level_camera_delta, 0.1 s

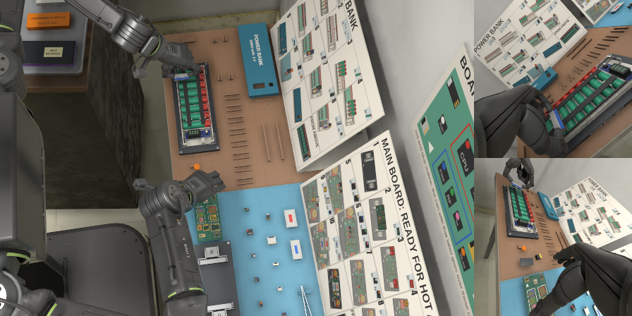R -74 1204 438, 0 100 0, 65 0 76, 81, tips 13 -10 103, 18 89 104, 3 90 105, -10 90 102, -24 88 86. L -122 1228 759, 0 100 1, -99 0 -11, 19, tips 14 -16 91, 14 -60 92, 6 -37 58, -8 -35 51, -18 -33 46. Base. Camera 2140, 1 92 40, 100 -1 0

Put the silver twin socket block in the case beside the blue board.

R500500500t500500500i500500500m500500500r500500500l500500500 L518499423499499499496t500498499i500503499m500500501r500500500l500500500 B500500500
